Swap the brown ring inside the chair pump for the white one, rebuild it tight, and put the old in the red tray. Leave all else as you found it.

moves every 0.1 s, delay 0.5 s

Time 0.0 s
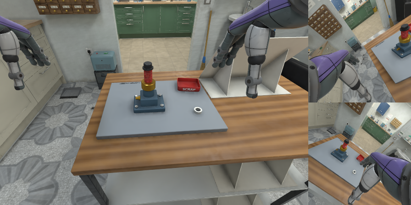C539 R539537315500600500487500599096t515488623i521606624m504606625r487607622e610519274 L427543330500600500513500401096t515512623i521394624m504394625r487393622e386532258 E492539

hold
R500497500 L500497500
R500491500e496502507 L500490500e504502505
R500482499e494500511 L500481499501500500500e507499508
R500475500501500500500e492494511 L500474500e509494509
R500471500e492488509 L500471500e509488509
R500475499e493488507 L500475499e508487507
R500478499e495487505 L500479499e506487504
R500479500e496486503 L500479500e506486503
R500479501e496485502 L500479501e507485503
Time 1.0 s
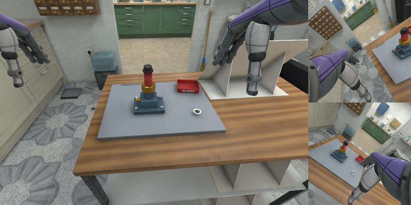C539 R539536316500600500487500599096t515488623i521606624m504606625r487607622e609523277 L427541331500600501513501401096t515512623i521394624m504394625r487393622e387536261 E492539

R500480501e496484501 L500480501e507485502
R500485501e498486499 L500486501e506488500
R500493501499500500500e498494500 L500494500499500500500e506498501
Re497501502
L501502501
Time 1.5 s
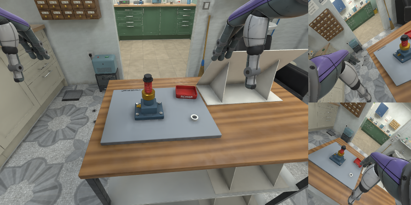C539 R539534318500600501487499599096t515488623i521606624m504606625r487607622e605528283 L427540333500600501513501401096t515512623i521394624m504394625r487393622e391541266 E492539

hold
hold
hold
B501498499
B503494495
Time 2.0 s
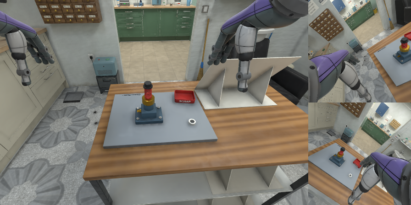C539 R538538321500600500487500599096t515488623i521606624m504606625r487607622e604532286 L427544336500600500513500401096t515512623i521394624m504394625r487393622e393546269 E492539

L500500500 B507489490
B510484485
B513479482
B516473477
B518469474
B520466471
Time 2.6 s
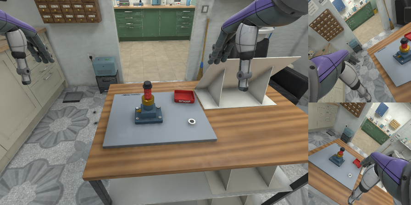C539 R538538321500600500487500599096t515488623i521606624m504606625r487607622e604532286 L427543336500600500513500401096t515512623i521394624m504394625r487393622e394545270 E492539

B521464469
B522463467
B523461466
B523460465
B523460466
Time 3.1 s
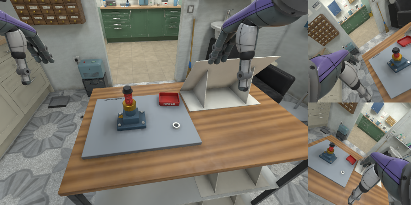C539 R538538321500600500487500599096t515488623i521606624m504606625r487607622e604532286 L427543336500600500513500401096t515512623i521394624m504394625r487393622e394545269 E492539

R500500500 B522462467
B521463468
B519466471
B518470474
B516474477
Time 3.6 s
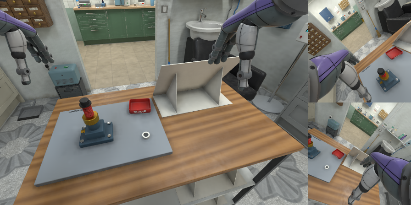C539 R538538321500600500487500599096t515488623i521606624m504606625r487607622e604532286 L427543336500600500513500401096t515512623i521394624m504394625r487393622e394545269 E492539

B513478481
B510483486
B507488490
B504494494
hold
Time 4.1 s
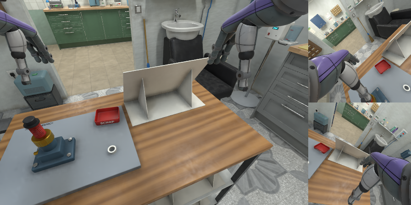C539 R538538321500600500487500599096t515488623i521606624m504606625r487607622e603532286 L427543336500600500513500401096t515512623i521394624m504394625r487393622e393545269 E492539

hold
hold
hold
hold
hold
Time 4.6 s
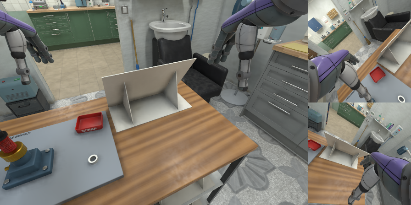C539 R538538321500600500487500599096t515488623i521606624m504606625r487607622e603532286 L427543336500600500513500401096t515512623i521394624m504394625r487393622e393545269 E492539

hold
E502500
E518503
E548507
E582512
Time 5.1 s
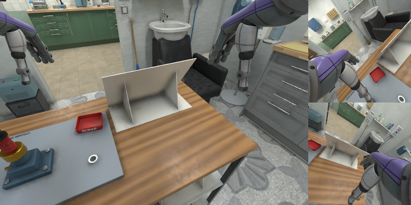C539 R538538321500600500487500599096t515488623i521606624m504606625r487607622e603532286 L427543336500600500513500401096t515512623i521394624m504394625r487393622e393545269 E492539

E609516
E619517
E611516
E584512
hold
hold
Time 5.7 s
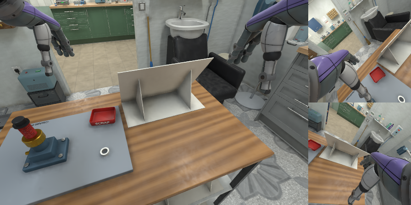C540 R551537314500600500502500600096t515488623i521606624m504606625r487607622e610531270 L443543346500600500499500400096t515512623i521394624m504394625r487393622e400545285 E500540

hold
hold
hold
hold
hold
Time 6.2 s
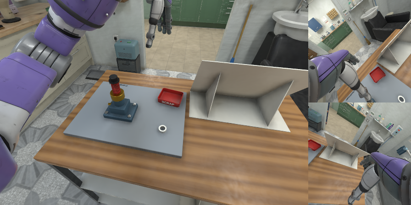C545 R585536281500600500548500588096t515488623i521606624m504606625r487607622e616530214 L504542359500600500452500412096t515512623i521394624m504394625r487393622e438543325 E528544

hold
Li501500500r500507501
Li502500500m501500500r500533498
Lm502500500r501561474
Li502500500r502554453
Lr500528451
Lr501507474
Lr501501492
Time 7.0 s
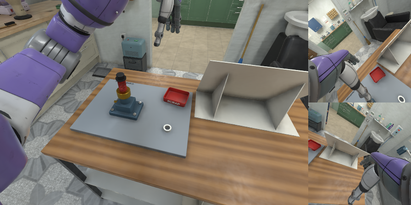C545 R587536277500600500552500585096t515488623i521606624m504606625r487607622e615530208 L510541359500600500448500415096t515512623i522395624m504394625r488398622e442543328 E531545

Lr501500496
L497502500500502500500t500495501i500508501m500505500
L490507501500507500500t500490501i500514501m500511500e480499496
L479513502500513500500t500489501i500514500m500512500r500500499e464501491
L468519503500519500500t500487500i500511500m500512500
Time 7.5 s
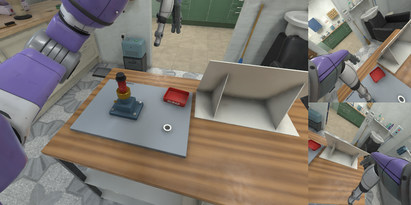C545 R587536277500600500552500585096t515488623i521606624m504606625r487607622e615530208 L510541359500600500448500415096t515512623i524395624m506394625r490460570e442543328 E531545

L462523503500524500500t500488500i500512500m500512500
L458527503500527500500t500488500i500513500m500512500
L457527503500528500500t500488500i500505500m500512500e458510476
L456527504499528500500t500496500i500504500m500505500
L458527504499527500500t500497500m500505500
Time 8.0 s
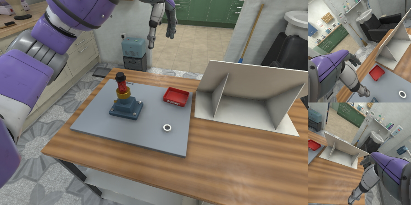C545 R587536277500600500552500585096t515488623i521606624m504606625r487607622e615530208 L504545359500600500438500422079t515501624i524410625m506405625r490460566e435543326 E531545

L460525504500526500500t500497500
L465522503500523500500t500492499i499504499m500505499r500500499
L474516502500517500500t500499500i500501500m500501500r499500500
L484511501500510500500t499500500i500499500
L493505501t500502500
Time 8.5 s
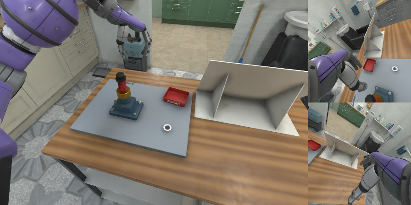C545 R587536277500600500552500585096t515488623i521606624m504606625r487607622e615530208 L483558361500600500409500460050t515486624i524422625m506421625r490460566e412548315 E531545

L498501500500501501500i500499500r501500500
L500500500r501500500
hold
L501504500t500495500i500505500m500505500
L501514500
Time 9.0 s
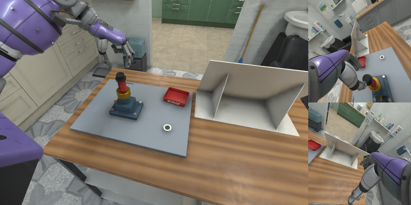C545 R587536277500600500552500585096t515488623i521606624m504606625r487607622e615530208 L469567362501600500401501489044t515483624i524424625m506424625r489460566e404548309 E531545

L501521501i500505500m500505500
L500523500t500497500i500505500m500505500
L500518500t500497500i500504500m500505500
L500510500t500497500i500505500m500505500
Lt500497500i500505500m500505500
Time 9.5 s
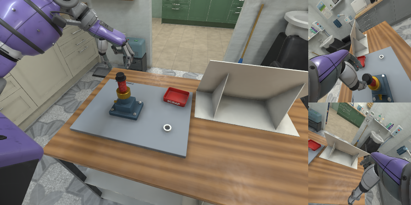C545 R587536277500600500552500585096t515488623i521606624m504606625r487607622e615530208 L469568362500600500401500489039t515481624i524426625m506427625r490460566e404548309 E531545

L500500500500499500500t500497500i500505500m500505500
Lt500501500i500501500m500501500
Lt501490498i499504499m500504498r500500499
L499500500500499500500t502478494i498510497m500510495r500500497
Lt503469489i498515495m500514493
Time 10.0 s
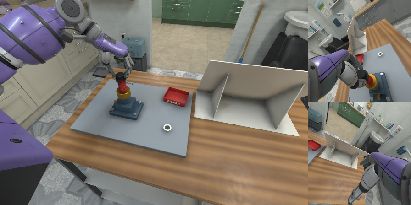C545 R587536277500600500552500585096t515488623i521606624m504606625r487607622e615530208 L469577362500600500401500489027t515476624i524433625m506434625r490460566e403550307 E531545

L500500500500498500500t503472490r500500497
L500500500500497500500t503471489i498517494m499516493r500500497
L500499500500494500500r500500497
L500499500500489500500t504471489r500500497
L500499500500481500500
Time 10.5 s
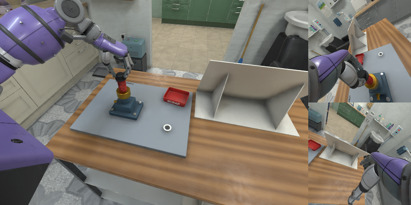C545 R587536277500600500552500585096t515488623i521606624m504606625r487607622e615530208 L469577362500600500401500488023t515473624i524435626m506436625r490460564e402550307 E531545

L500500500500471500500t507471489i496515495r500499497
L500500500500462500500
L500499500500455500500
L500499501500451500500t512471490r500499499
L500500501501448500500t514471490
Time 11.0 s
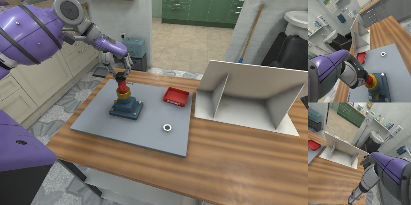C545 R587536277500600500552500585096t515488623i521606624m504606625r487607622e615530208 L469577362500600500402500479021t513473624i525437625m506437625r490460560e400548305 E531545

L500500500501449499500
L500500500500448499500r499499499
L501500500500448500500
L502500500500448501500t504470488i498517494m500513494e547534531
L503500499500454500500e540509528
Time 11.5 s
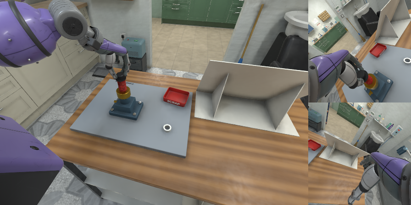C545 R587536277500600500552500585096t515488623i521606624m504606625r487607622e615530209 L469577362499600499443499418021t512473624i524437625m505437625r490458557e394538300 E531545

L504499500500463500500e525482523
L503500500499472501500e512464518
L503500501499476500500e510457515
L502500501499476500500e512458513
L502500501499474500500e516459512
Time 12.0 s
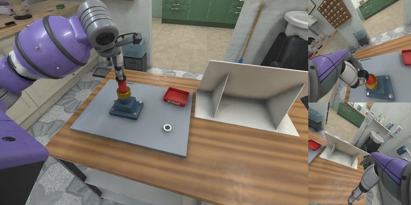C545 R587536277500600500552500585096t515488623i521606624m504606625r487607622e615530209 L469577362500600500528500404021t517473624i524436626m505439625r489457556e408555310 E531545

L502500501499471500500e519460511
L502499501499469500500e524463511
L502499501499463500500e528466511
Re500500499 L502499502500457500500e533469509
L501499502500464500500e527478507
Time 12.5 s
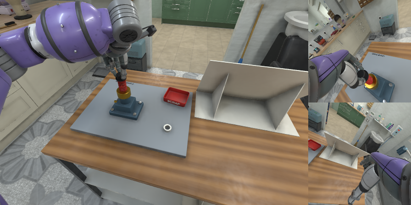C545 R587536277500600500552500585096t515488623i521606624m504606625r487607622e615530209 L469577362500600500570500429021t515473624i525436626m505438625r489457556e416539319 E531545

L501499502500482500500
hold
hold
L498500502t505473490i497515494m500513494e499497499
L495501502t502488497i498507498m501506498e498494498
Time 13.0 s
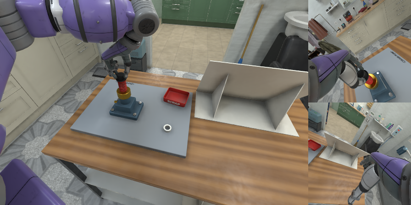C545 R587536277500600500552500585096t515488623i521606624m504606625r487607622e615530209 L469577362500600500599500485021t515473624i525436626m505438625r489457556e428522324 E531545

L494500505499505500500t500499500i500499500m500499500e497491497
L494500507499511500500t500499500i501498501
L494500509500514500500t501498499i501496500m500497500
L493501508500514501500t502497499i500496500m500497500
L493500508499514501500t503497499i500495500m500495500
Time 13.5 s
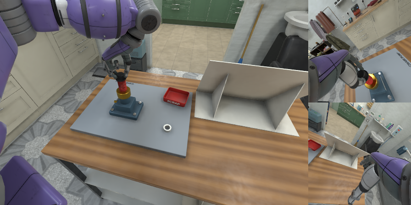C545 R587536277500600500552500585096t515488623i521606624m504606625r487607622e615530209 L468577362500600501600500492021t515474624i524437625m504439625r489457556e430520324 E531545

L492500508499515500500t502499499i500491500m500490500r500502504
L492501507499515500500t501500499i499490500m501488500r501503506
L492501506500515501500r501502508
L492500505500515501500t499495500
L493500504499515500500t497492500r500500504
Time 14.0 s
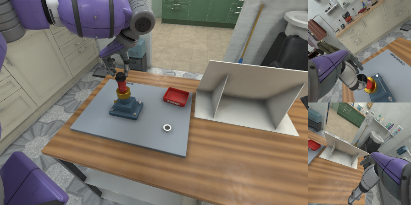C545 R587536277500600500552500585096t515488623i521606624m504606625r487607622e615530209 L466577365500600501596500474035t514484625i525433625m505435625r489457556e427517323 E531545

L494500503499515500500t495490500
L494501502499515501500t493488500
L494501500499515501500t491487499
L494501498499515501500t488488499
L496501497499516501500t486493499
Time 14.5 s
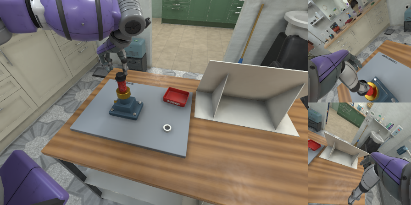C545 R587536277500600500552500585096t515488623i521606624m504606625r487607622e615530209 L464577369500600501587500450055t520492624i524423625m506423625r490460564e421519320 E531545

L497501496499516501500t484499499
L499501495499516500500t487506500
L501501495499516500500t492510501
L502501496499516500500t496513501
L504501497499515500500t500514501
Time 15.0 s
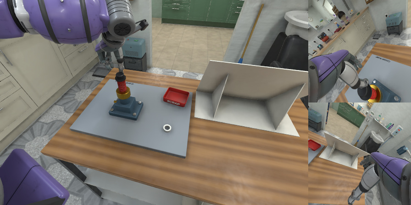C545 R587536277500600500552500585096t515488623i521606624m504606625r487607622e615530208 L462577370500600501572501430038t522475624i524423625m506422625r490460566e415520317 E531545

L505500496500515500500t503514501
L506500496500515501500t505513501
L507500496500515501500t508511501
L508500497499515500500t510509501
L509500497499515500500t511505501
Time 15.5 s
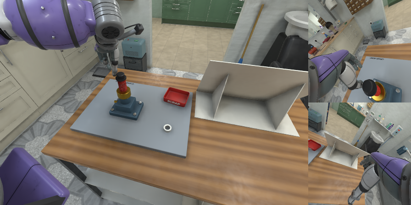C545 R587536277500600500552500585096t515488623i521606624m504606625r487607622e615530209 L462577369500600500551500414039t506476623i524423625m506422625r490460566e408523313 E531545

L508500498500515500500t512502501
L509500499500515500500t510498501
L509500499500515500500t509495501e496499495
L509499500499514500500t506493501
L508499501500514500500t504491500
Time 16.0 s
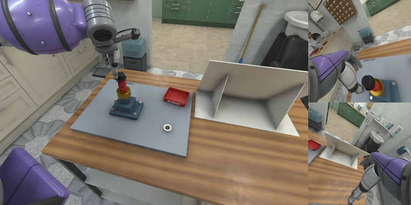C545 R587536277500600500552500585096t515488623i521606624m504606625r487607622e615530209 L465577368500600500527500404054t509491623i524423625m506422625r490460566e404526310 E531545

L508500502500514500500t501491500
L508500502500514500500t500490500
L508500503500514500500t499489500
L507500503500515499500t499488499
L506500504500515500500t498488499
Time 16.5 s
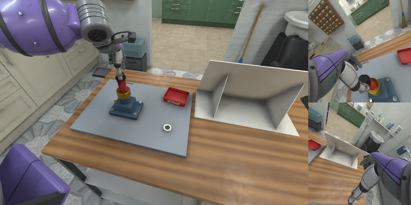C545 R587536277500600500552500585096t515488623i521606624m504606625r487607622e615530209 L469576367500600500505500400055t519492625i524423625m506422625r490460566e402526308 E531545

L505500505500515500500t497488499
L505500505500514500500t495488499
L503500505500514500500t493489499
L502500505500515500500t492492498
L500500505500515500500t491495499
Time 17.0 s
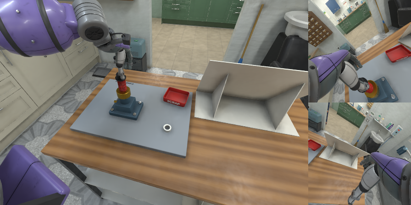C545 R587536277500600500552500585096t515488623i521606624m504606625r487607622e615530209 L473576367500600500476500403051t520488625i524423625m506422625r490460566e401527307 E531545

L499500504500515500500t490499499
L499501503499515500500t490503500
L498502501499514500500t491507500
L498502501500515500500t493510501
L496502500500515500500t495512501
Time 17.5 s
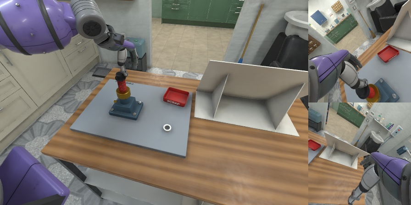C545 R587536277500600500552500585096t515488623i521606624m504606625r487607622e615530209 L476576369500600501453501412039t520476624i524423625m506422625r490460566e400527307 E531545

L496502499500515501500t496514501
L495502498499514501500t498516501
L496502496499515500500t500517501
L496502495499515500500t502518501
L496502494499514500500t505517501e500499499
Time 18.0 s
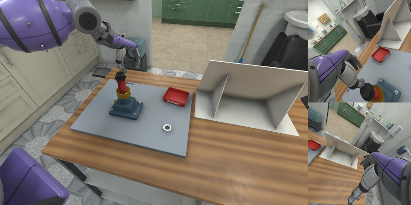C545 R587536277500600500552500585096t515488623i521606624m504606625r487607622e615530209 L476576370501600501432501427037t512474623i524423625m506422625r490460566e400528307 E531545

L496502492499514500500t507515501e501498499
L497501492500515500500t509510501
L498501492500515500500t510505501
L499500492499514500500t509500501
L499500492499514500500t507496501
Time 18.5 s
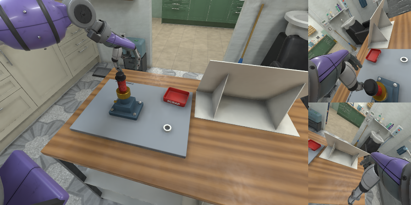C545 R587536277500600500552500585096t515488623i521606624m504606625r487607622e615530208 L475576369500600501416500446046t507484623i524423625m506422625r490460566e400528307 E531545

L498500492500514500500t505493500
L491500491500514500500t503491500
L484500490500513500500t502491500
L487500493500509500500t499493500
Lt497496500
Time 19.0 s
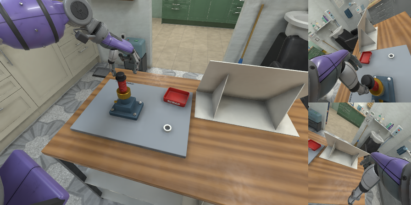C545 R587536277500600500552500585096t515488623i521606624m504606625r487607622e615530209 L474577366500600500405500469059t516496624i524423625m506422625r490460566e400528307 E531545

Lt496498500
hold
L501500501
L509500501
L516500502
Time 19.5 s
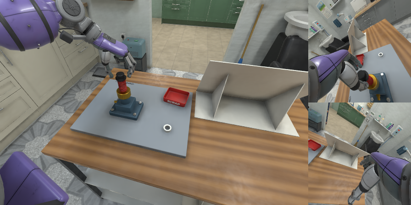C545 R587536277500600500552500585096t515488623i521606624m504606625r487607622e615530209 L469577362501600501401501490048t518485625i524423625m506422625r490460566e399530305 E531545

L514500500
L508499498
L504499496t500492499
L504500496t501489499
L505500496t503487499
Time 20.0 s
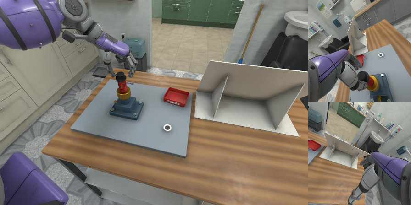C545 R587536277500600500552500585096t515488623i521606624m504606625r487607622e615530209 L472577362500600500401500490047t515484625i524423625m506422625r490460566e400529306 E531545

L506499497t503486499
L506499497t503484499
L507499498500500500500t501482499
L507499500t500481498
L507499501t498481498
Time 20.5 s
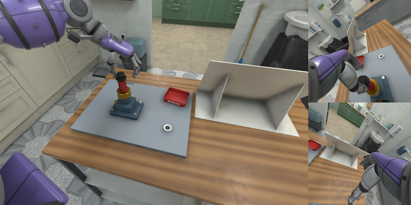C545 R587536277500600500552500585096t515488623i521606624m504606625r487607622e615530209 L474577361500600500401500490055t513492624i524423625m506422625r490460566e401529307 E531545

L507499503t495482498
L506499504t492487498
L504500504t490494499
L503500504t490499500
L502500504t491504500
